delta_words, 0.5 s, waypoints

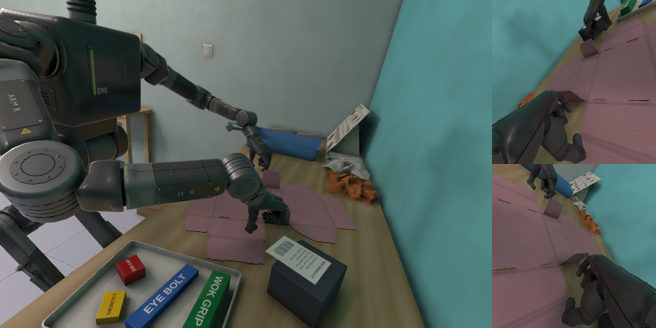R 91 383 529, 8 99 7, 72 -11 69, 28, tips 16 18 107, 16 77 107, 6 44 74, -10 40 66, -21 39 60. L 96 383 897, 7 99 -8, -63 11 77, 28, tips 16 -17 107, 16 -77 107, 6 -43 75, -10 -40 66, -22 -39 59. Base. Camera 423, 5 37 93, 99 -12 0

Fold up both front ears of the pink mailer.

R left 120 down 8 away 4 tipaway 0t500500500i500500500m500500500r500500500l500500501 L left 122 down 8 cw 7t500500500i500500500m500500500r500500500l500500500 B500500500
